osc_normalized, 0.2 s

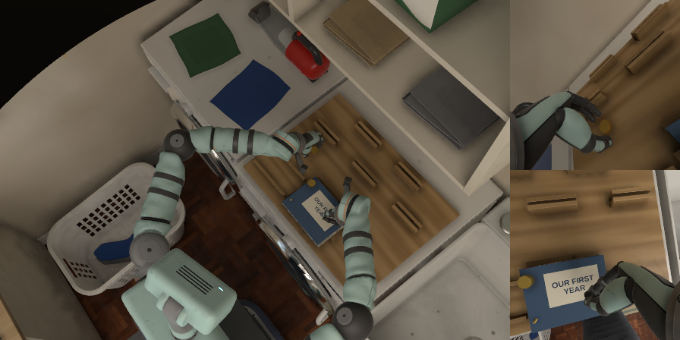R 554 64 945, -42 67 -61, 33 -52 -79, 0, tips 12 32 103, 17 40 105, 4 40 104. L 662 264 908, -1 0 -100, -99 -13 1, 36, tips 13 -15 105, 20 -63 105, 5 -63 105. Base. Camera 277 -300 2485, 12 37 -92, 79 -60 -13

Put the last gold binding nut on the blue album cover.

[0.000, 0.000, 0.000, 0.000, 0.000, 0.000, 1.00, -0.002, -0.010, 0.002, 0.000, 0.000, 0.000, 0.000, 0.000, 0.000, 0.067, 0.021, -0.011, -0.001, 0.006, 0.036, 0.10, 0.000, 0.000, 0.000, 0.000, 0.000, 0.000, 0.000, 0.000, 0.000, 0.000, 0.000, 0.000]
